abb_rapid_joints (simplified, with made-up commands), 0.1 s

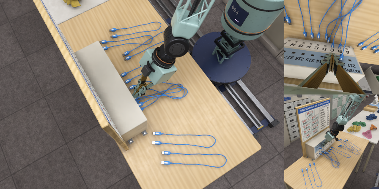R joints -13 43 114 47 -9 -35, 881 152 158, 50 0 -87, 0 100 0, 0. Torso joints 194. Camera 1017 463 1093, -15 -30 -94, -86 51 -2
MoveAbsJ [-12.7,42.9,114.1,46.6,-8.9,-35.2], v10, fine, tool0;
g_MoveTo 0.0;
Set_torso [193.9];

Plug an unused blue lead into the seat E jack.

MoveAbsJ [-12.6,43.2,113.2,49.6,-8.5,-38.3], v150, fine, tool0;
